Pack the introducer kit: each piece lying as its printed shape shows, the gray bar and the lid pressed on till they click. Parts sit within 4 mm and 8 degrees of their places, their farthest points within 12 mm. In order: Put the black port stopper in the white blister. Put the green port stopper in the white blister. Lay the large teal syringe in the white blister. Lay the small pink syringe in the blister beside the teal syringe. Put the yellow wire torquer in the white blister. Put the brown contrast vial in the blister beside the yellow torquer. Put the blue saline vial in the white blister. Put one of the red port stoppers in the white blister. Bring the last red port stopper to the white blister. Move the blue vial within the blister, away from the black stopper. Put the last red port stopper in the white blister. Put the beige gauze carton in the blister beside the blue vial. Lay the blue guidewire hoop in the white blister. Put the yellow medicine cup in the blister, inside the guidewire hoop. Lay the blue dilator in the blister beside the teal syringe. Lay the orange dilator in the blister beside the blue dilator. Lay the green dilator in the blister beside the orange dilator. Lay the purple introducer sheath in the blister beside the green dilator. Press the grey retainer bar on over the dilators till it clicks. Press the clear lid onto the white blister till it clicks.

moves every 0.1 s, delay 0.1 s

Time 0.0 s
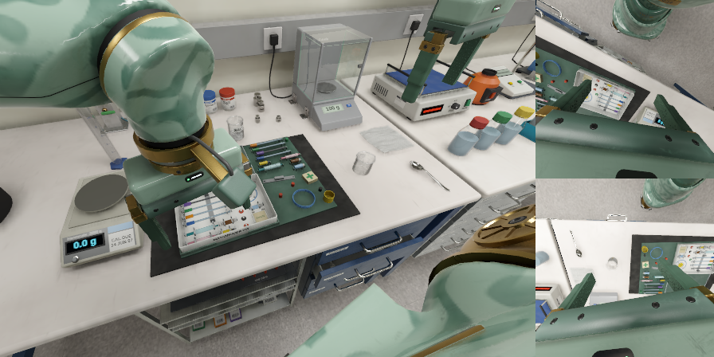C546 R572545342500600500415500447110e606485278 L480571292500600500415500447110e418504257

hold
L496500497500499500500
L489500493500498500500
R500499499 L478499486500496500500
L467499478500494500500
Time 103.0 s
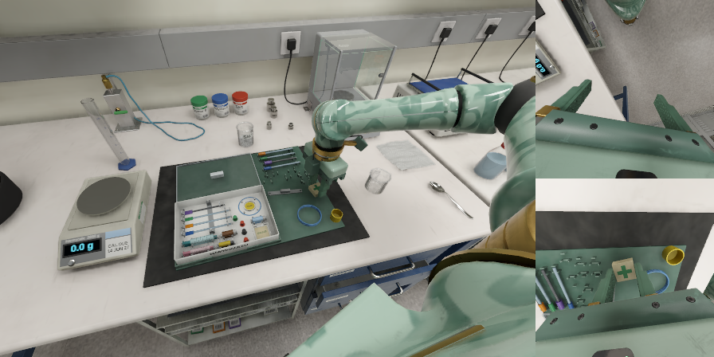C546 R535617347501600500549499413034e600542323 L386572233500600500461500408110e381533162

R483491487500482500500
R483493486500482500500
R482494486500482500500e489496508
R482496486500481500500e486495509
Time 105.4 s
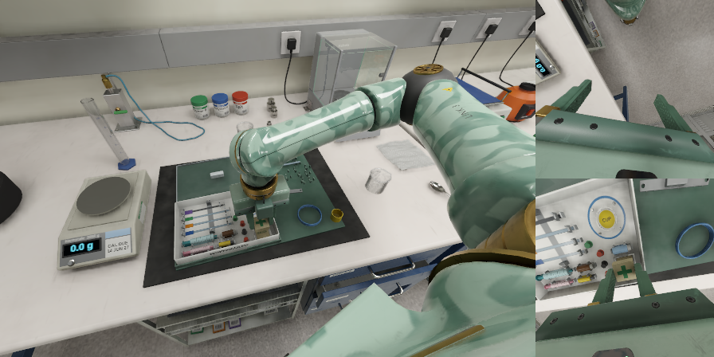C546 R499616320501600500597499526034e566545337 L386571233500600500461500408110e381533162

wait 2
R502501498
R503503497
R503508497
R501512499
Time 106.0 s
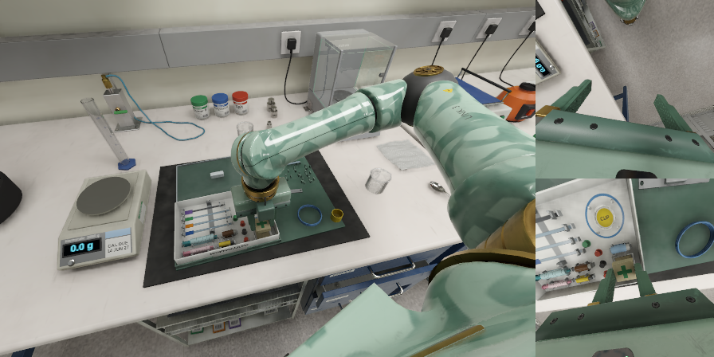C546 R500618319501600500597499526034e567546337 L386571233500600500461500408110e381533162

R500512499
R500508500
R501505500
R501504500
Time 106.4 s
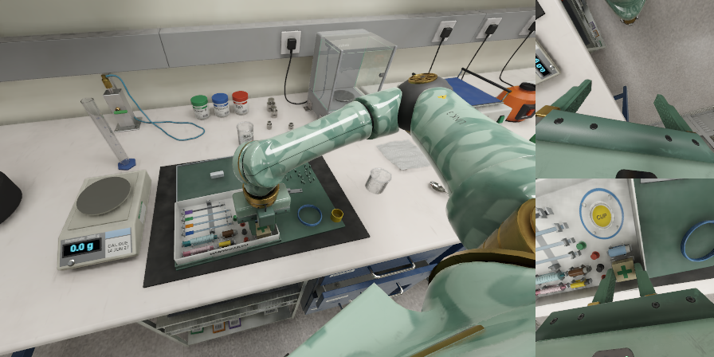C546 R500622319501600500597499526034e567549337 L386571233500600500461500408110e381533162

R500503500
R500502500
hold
hold
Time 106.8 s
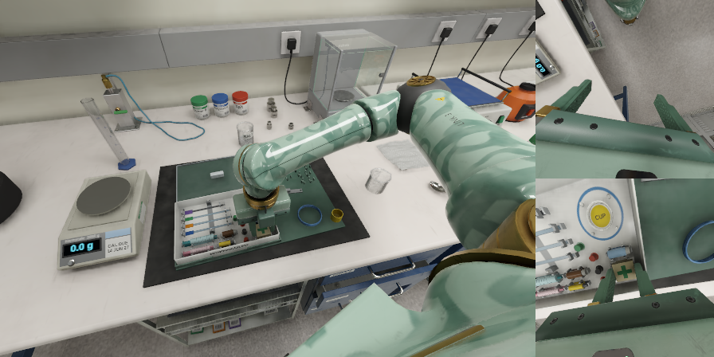C546 R500623319501600500597499526034e566549337 L386571233500600500461500408110e381533162

hold
R500500499500500500510
R500500499500500500504
hold
hold
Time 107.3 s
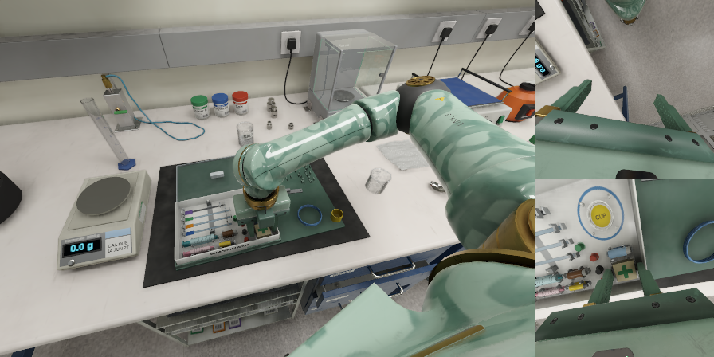C546 R500623319501600500597499526038e566549337 L386571233500600500461500408110e381533162

R500495500
R500489500
R502482500
R504477501
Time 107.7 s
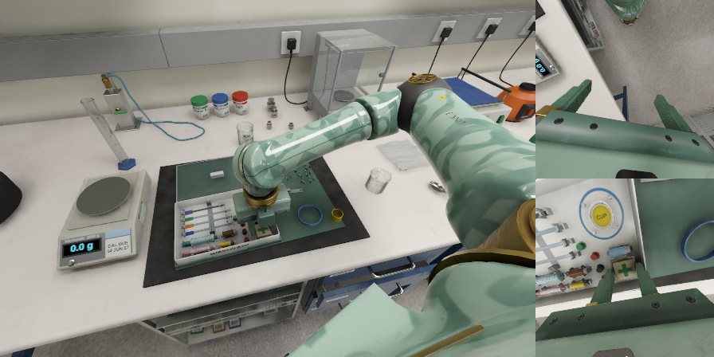C546 R500620319501600500597499526038e567547337 L386571233500600500461500408110e381533162

R513478505500503500534
R527484512500507500500
R539490516499510500500
R545496518499511500500
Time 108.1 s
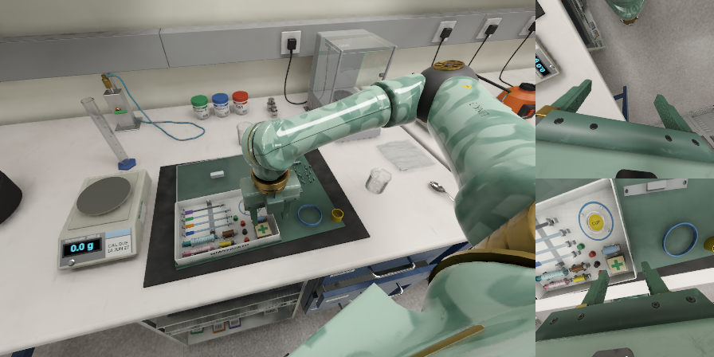C546 R508612323501600500598499519072e580542334 L386571233500600500461500408110e381533162

R545502517500511499500
R541508516500510499500
R532512513500508500500
R519515508500505500500
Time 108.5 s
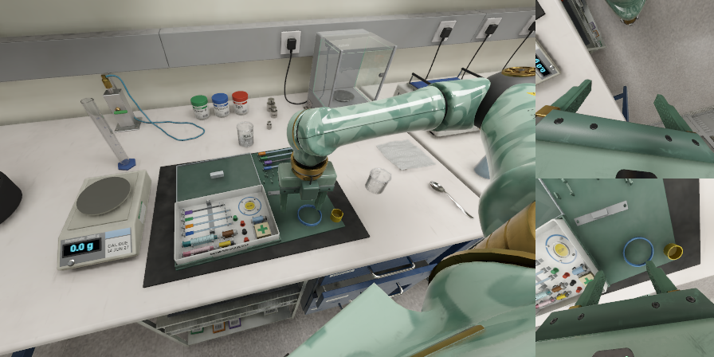C546 R525613329501600499600499505072e595543327 L386571233500600500461500408110e381533162

R509513503
R503508501
R500503500
R500501500
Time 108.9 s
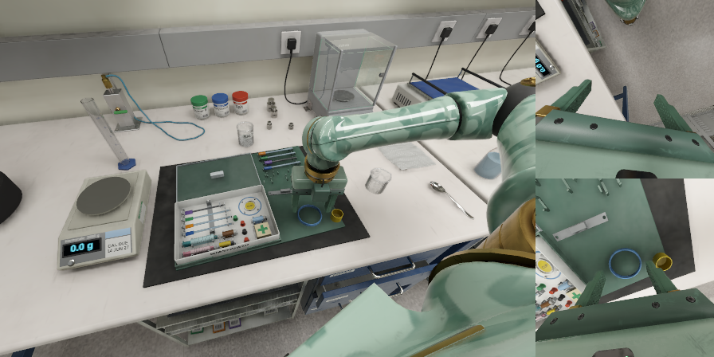C546 R530618331501600499600499500072e599544324 L386571233500600500461500408110e381533162

hold
hold
hold
R500506499
R500512499501501499500
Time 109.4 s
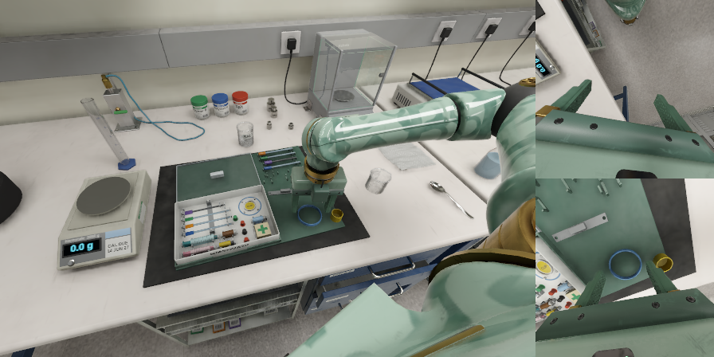C546 R530618331501600499600499500072e598545324 L386571233500600500461500408110e381533162

R501512500
R500509500500500500500
R500506499
R500504499
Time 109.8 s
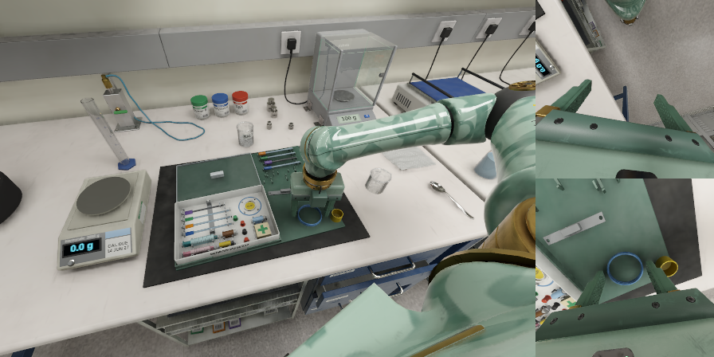C546 R530623331501600500600499500072e597546325 L386571233500600500461500408110e381533162

R500502500
hold
hold
R501499499500500500488
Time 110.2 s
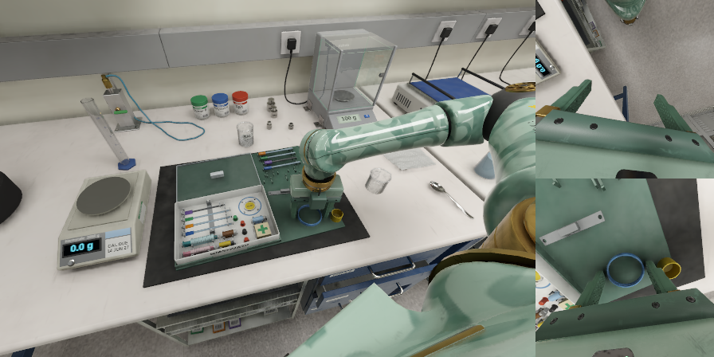C546 R530624331501600500600499500072e597547325 L386571233500600500461500408110e381533162

hold
R500500500
hold
R500498500
R500492500500500500496
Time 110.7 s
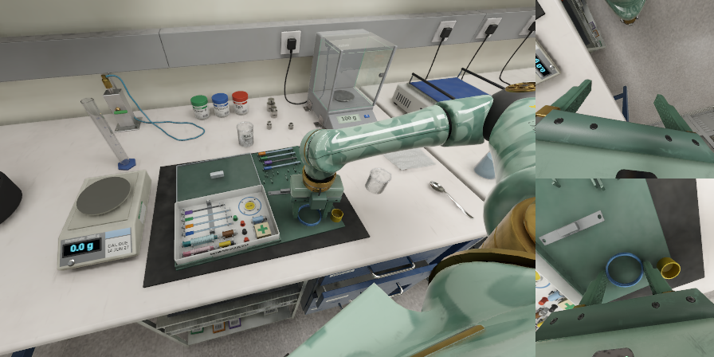C546 R530624331502600500600498500063e597547325 L386571233500600500461500408110e381533162

R498485500500501500500e500491501
R488476502500505500500
R476470504500509500500
R465475507500513500500
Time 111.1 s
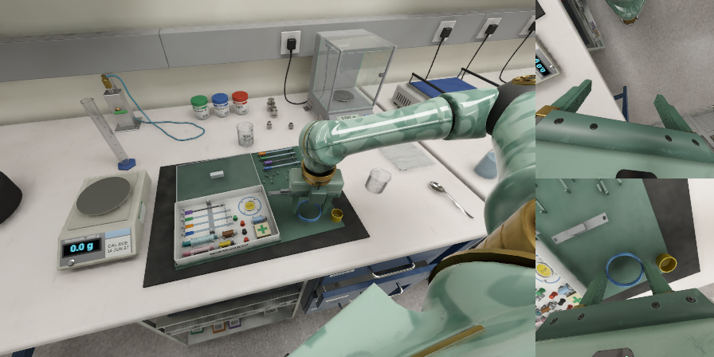C546 R526616332501600500600499494063e594542327 L386571233500600500461500408110e380533162

R457484509500516500500
R453493509500518500500
R452499509500518501500
R455503508500517501500
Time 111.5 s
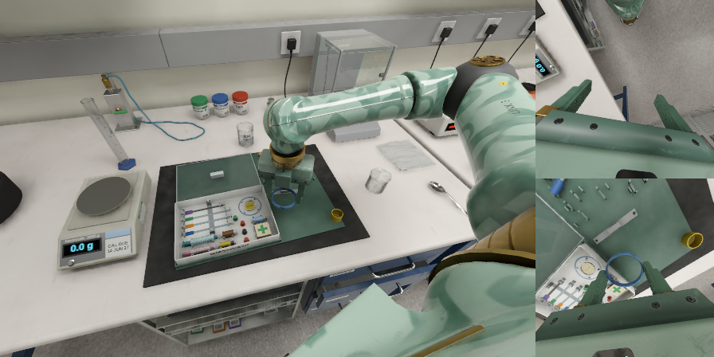C546 R508610336502600499595498470063e574540335 L386571233500600500461500408110e381533162

R459505507501516501500
R470508506501512501500
R482511504500507500500
R492509502500503500500
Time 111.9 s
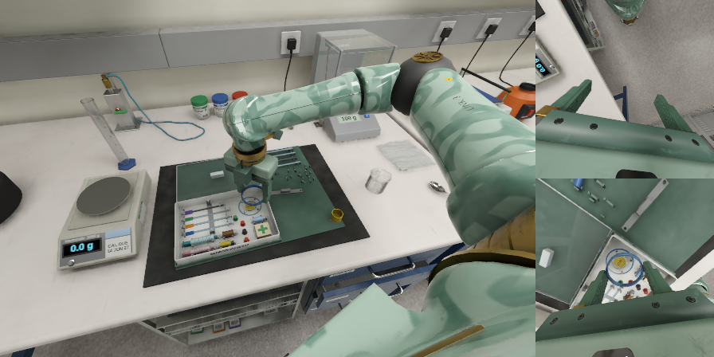C546 R493613339501600500588499452063e562541338 L386571233500600500461500408110e381533162

R498505500
R501503499
hold
hold
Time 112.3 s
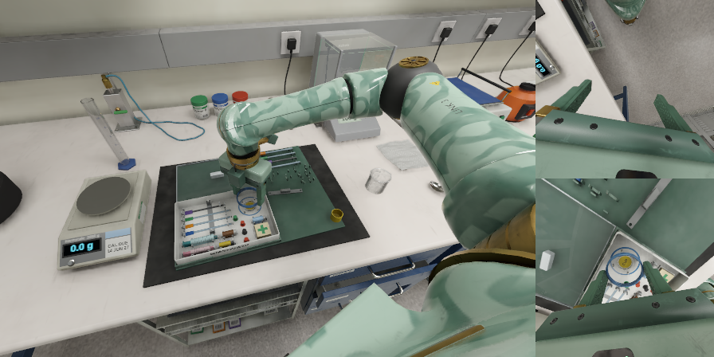C546 R491615339502600500586499450063e560543338 L386571233500600500461500408110e381533162

hold
R500500500
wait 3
R501508499
R501515499500500501500
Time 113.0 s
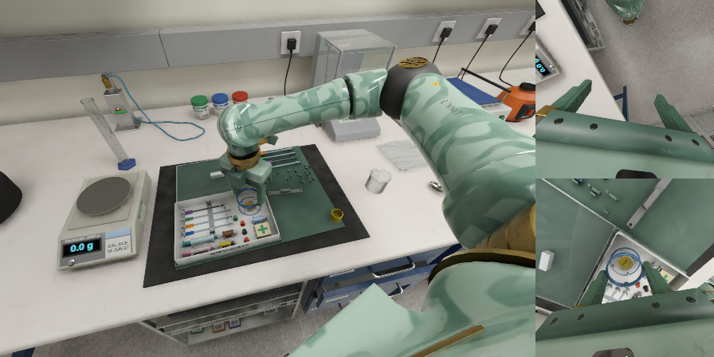C546 R491617339502600500587499450063e560544338 L386571233500600500461500408110e381533162

R501514500
R501510500
R501507500
R500505500
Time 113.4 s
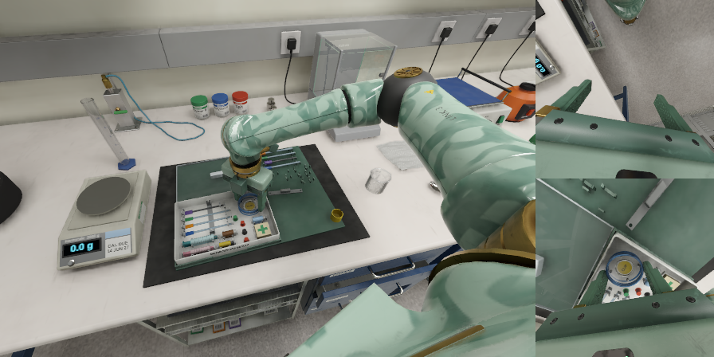C546 R491622339501600500587499450063e560547338 L386571233500600500461500408110e381533162

R500504500
hold
hold
R500500499
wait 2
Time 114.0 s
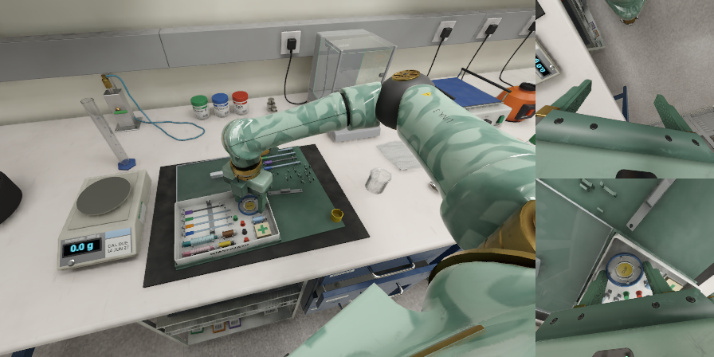C546 R491624339501600500587499450063e559547338 L386571233500600500461500408110e381533162

R500500500501501500510
R500500500501501500504
R500496500500500500500
R500489500
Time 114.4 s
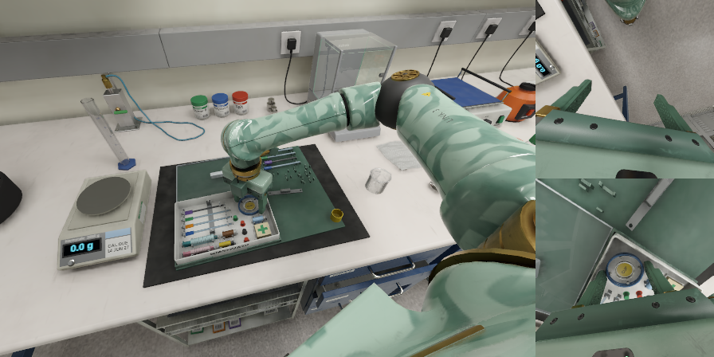C546 R491623339501600500586499449067e559547338 L386571233500600500461500408110e381533162

R502481500
R504476499500501500500
R513477497500504500500
R528482495500507500500
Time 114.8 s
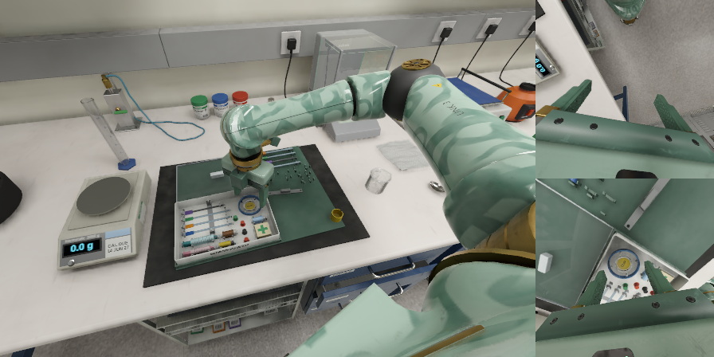C546 R494614339501600500585500447067e563542338 L386571233500600500461500408110e381533162

R541488493500510500470
R548493492500512500500
R551497492500514500500
R551499492499514499500
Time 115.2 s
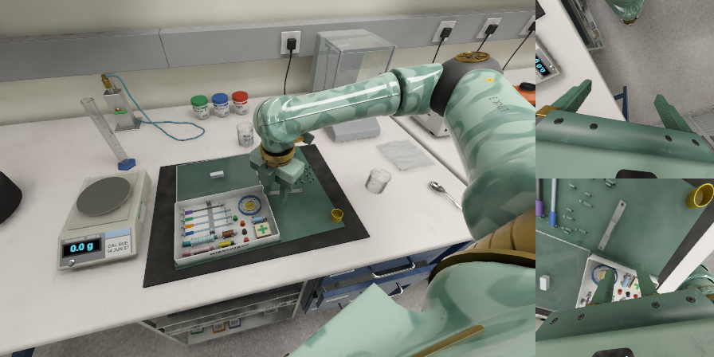C546 R513610335500600501574501433037e583540333 L386571233500600500461500408110e381533162

R552500491499514499500
R552501491500514499500
R551504491500513499500
R548507492500512499500
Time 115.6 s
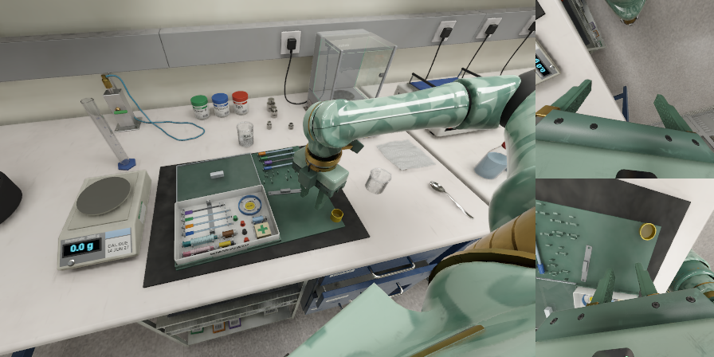C546 R535611331500600500559500419037e604541320 L386571233500600500461500408110e381533162

R539509493500510500500
R526511495499507500500
R513510498499504499500
R505506500
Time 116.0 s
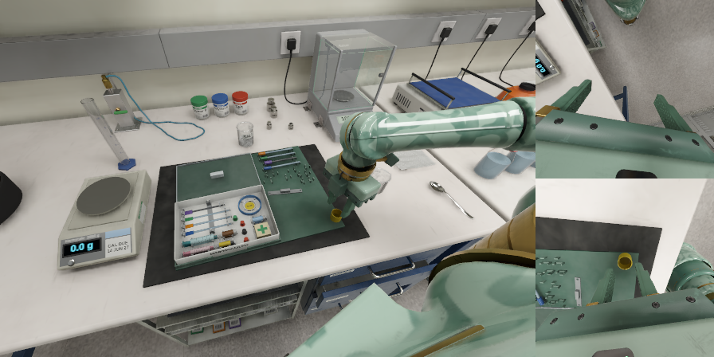C546 R547615329500600499550499413037e613542310 L386571233500600500461500408110e380533162

R501503500
hold
hold
hold
R500506500
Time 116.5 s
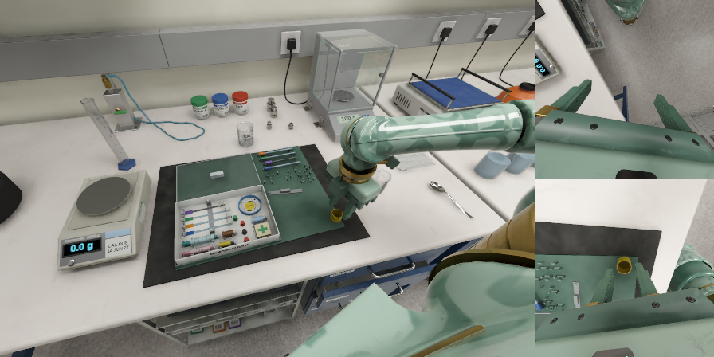C546 R547616329501600499549499413037e613542310 L386571233500600500461500408110e381533162

R500512501
R500512500
R500509500
R500506500
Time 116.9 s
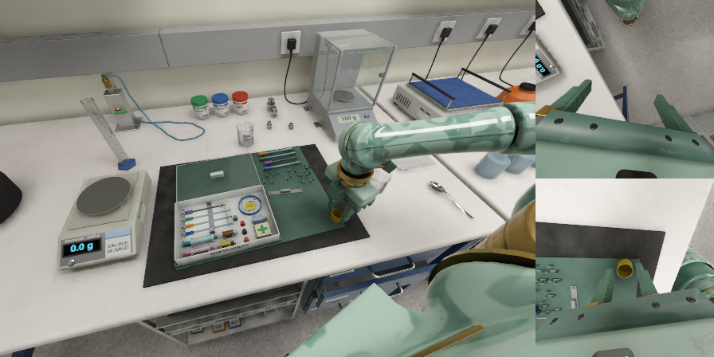C546 R547620329501600499550499413037e613542311 L386571233500600500461500408110e381533162

R500504500
hold
hold
R500499500500499500488
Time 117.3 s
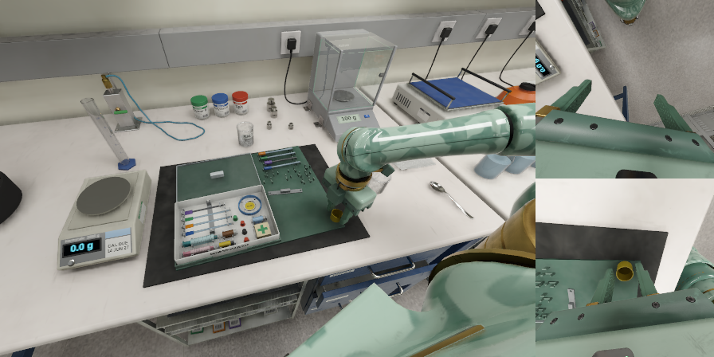C546 R547622329501600499550499413037e612543312 L386571233500600500461500408110e381533162

hold
hold
hold
R500499499500500500497
R499492500
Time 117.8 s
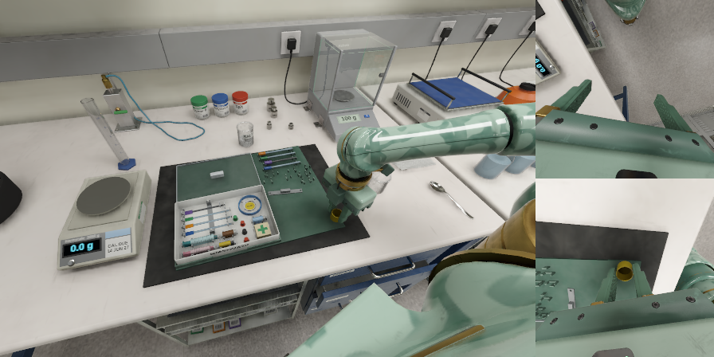C546 R547622329501600499550499414027e612543312 L386571233500600500461500408110e381533162

R496483501
R485475502
R471472504
R458477507e466491532
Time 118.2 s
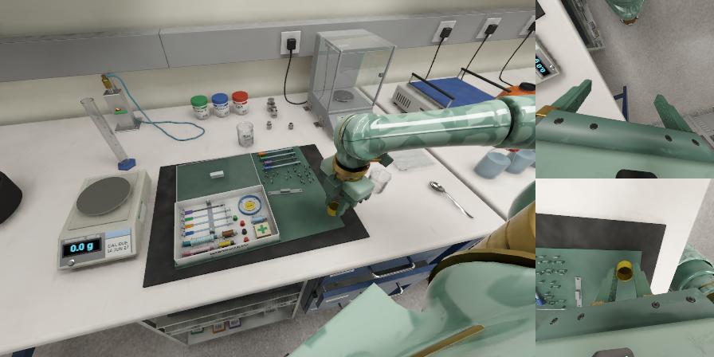C546 R540612330501600499550499414027e608541316 L386571233500600500461500408110e380533162

R450485508e457489536
R447492508e451491534
R446497508e448493530
R445500508
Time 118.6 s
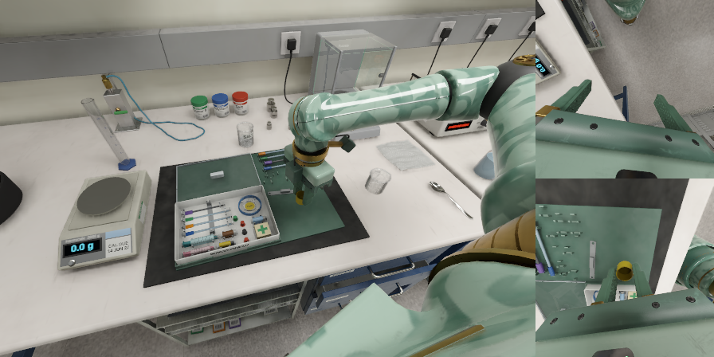C546 R518608335502600499550499414027e587538331 L386572233500600500461500408110e381533162

R446503508
R448507508
R454512507
R468516505
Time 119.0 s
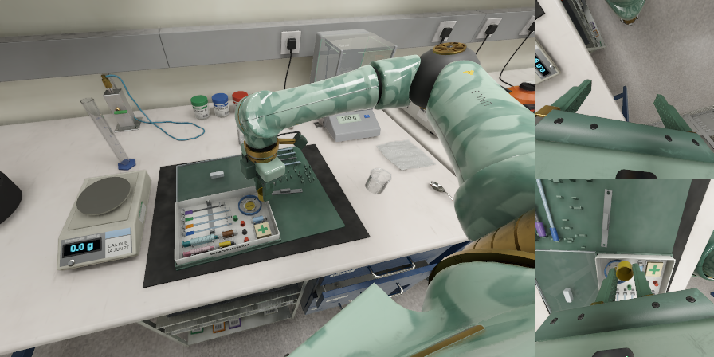C546 R498610338502600500550499414027e569537337 L386571233500600500461500408110e381533162

R483516503
R494512502
R499506501
R500503499
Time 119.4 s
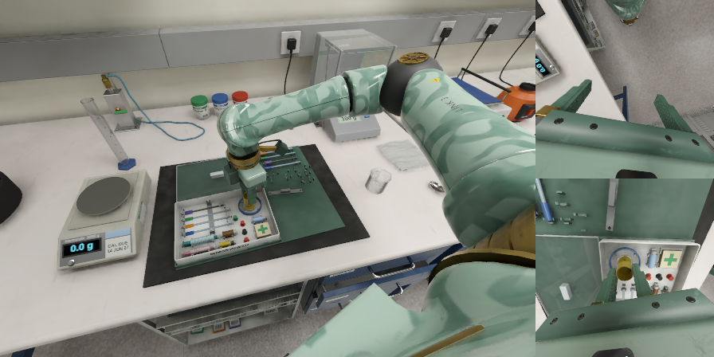C546 R491616339502600500550499414027e559541338 L386571233500600500461500408110e381533162

hold
R501501500
hold
hold
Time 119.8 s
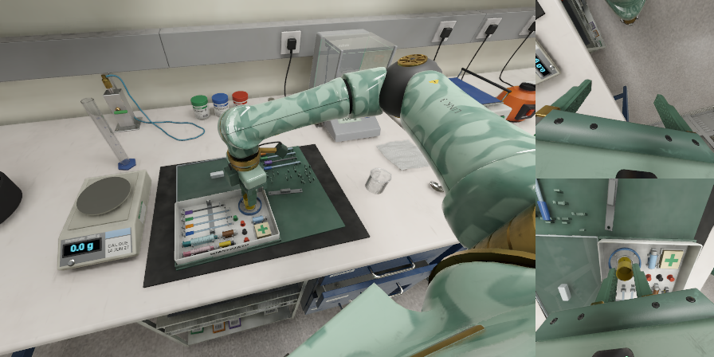C546 R491617339501600500550499414027e559542338 L386571233500600500461500408110e381533162

hold
R501504500
R501509500500500501500
R501509500
R501507500
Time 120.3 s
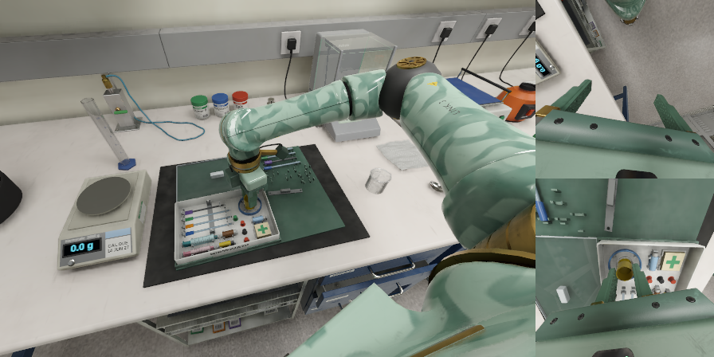C546 R491619339501600500550500414027e559543338 L386571233500600500461500408110e381533162

R500504500
R500503500
hold
hold
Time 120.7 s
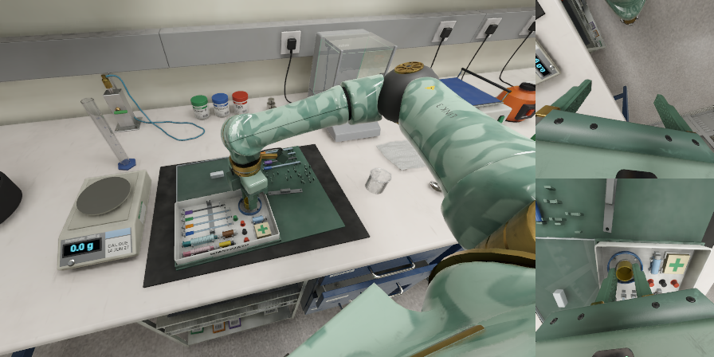C546 R491621339501600500550500414027e559545338 L386571233500600500461500408110e381533162

hold
R501500500501500500505
hold
hold
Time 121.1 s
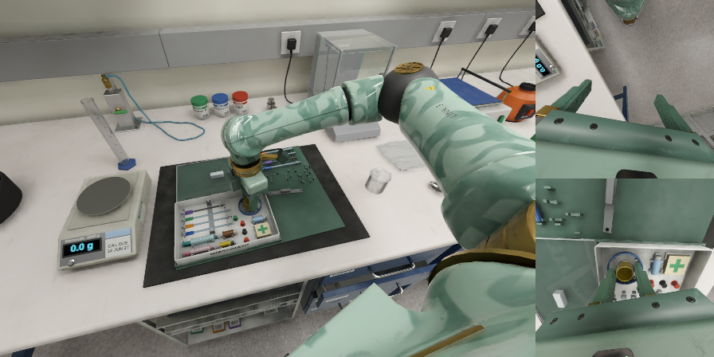C546 R491622340501600501550500414032e560545338 L386571233500600500461500408110e381533162

R500499499
R500495499
R500489500
R503484505500501500500
R507482513499503500500
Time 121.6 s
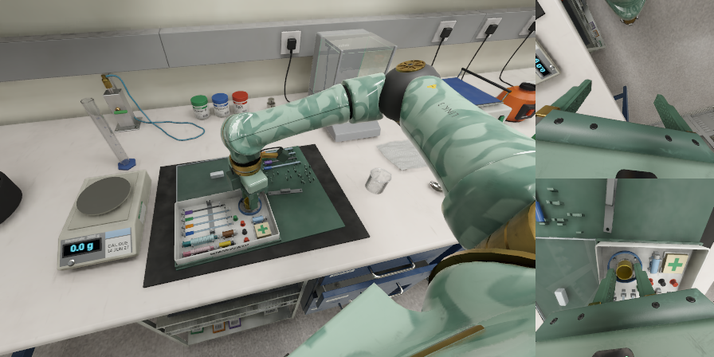C546 R491618340501600501550501413032e561542338 L386571233500600500461500408110e381533162

R514486525500505500478
R520492537500508500500
R524497543500509500500
R525500546500509499500
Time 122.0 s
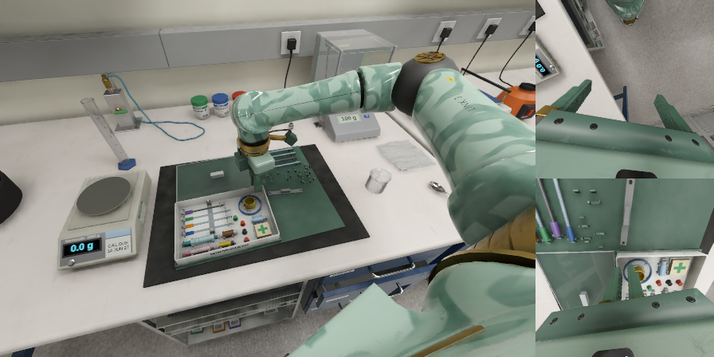C546 R498613352500600500542500409010e567541337 L386571233500600500461500408110e381533162

R524502544500509499500
R523503542500509500500
R519505535501507500500
R514507525501505500500e499501500
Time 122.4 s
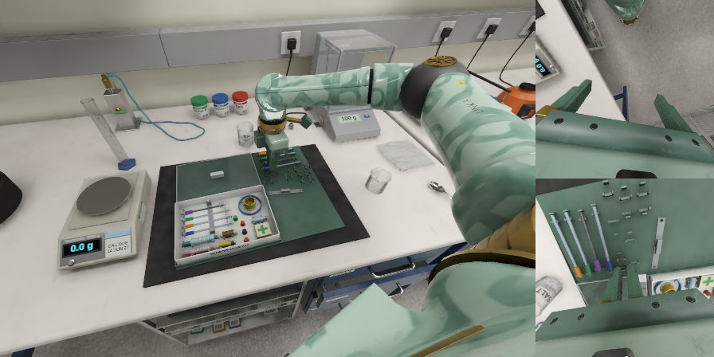C546 R509614371501600499529499404010e569543337 L386571233500600500461500408110e381533162

R507507513501503500500
R502504505
R500503500
R500501500
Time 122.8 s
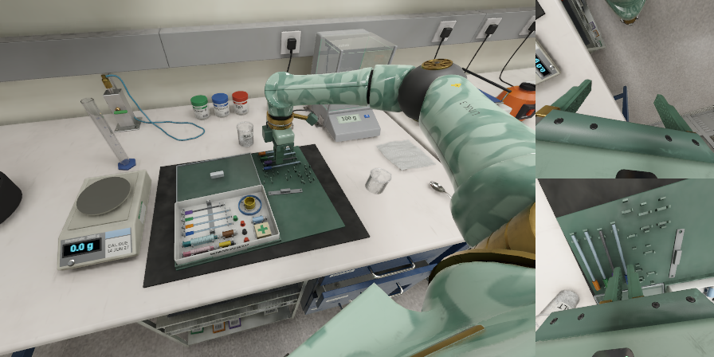C546 R512617376501600500526500403010e568543337 L386571233500600500461500408110e381533162

hold
hold
hold
R500506500
R500512500
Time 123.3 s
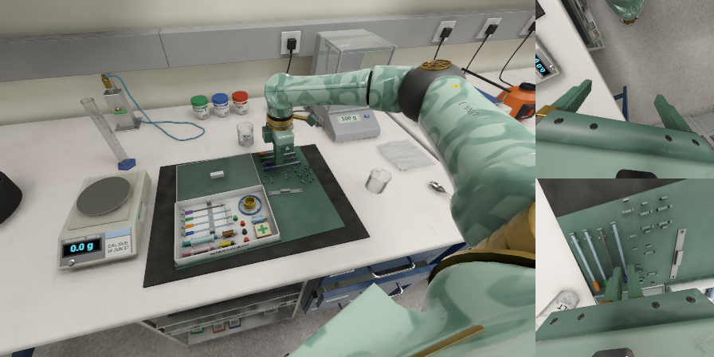C546 R511617376501600500526500403010e568543337 L386571233500600500461500408110e381533162

R499513500
R500509499
R501505500
R501504500
